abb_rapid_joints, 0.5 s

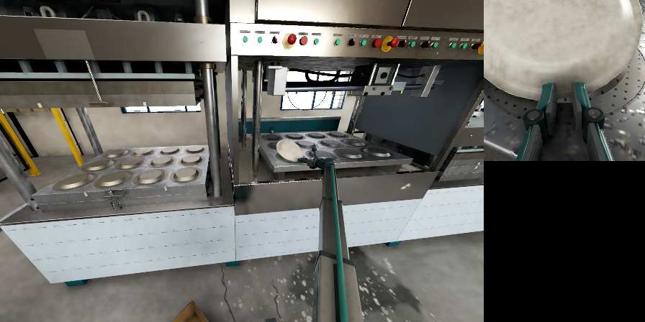R joints 31 93 259 268 70 -55 104, 1097 -431 983, 90 36 -24, 37 -93 0, 16. Torso joints 488. Base. Camera 45 158 1510, 89 -11 -43, -13 -99 0
MoveAbsJ [31.3,93.4,259.4,268.0,70.3,-55.1,104.2], vmax, fine, tool0;
g_MoveTo 15.9;
Set_torso [488.0];
Set_base [0.0,0.0,0.0];

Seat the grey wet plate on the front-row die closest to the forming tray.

MoveAbsJ [30.4,94.0,265.7,274.2,69.7,-54.6,105.3], vmax, fine, tool0;
g_MoveTo 16.0;
Set_base [0.1,0.0,0.0];
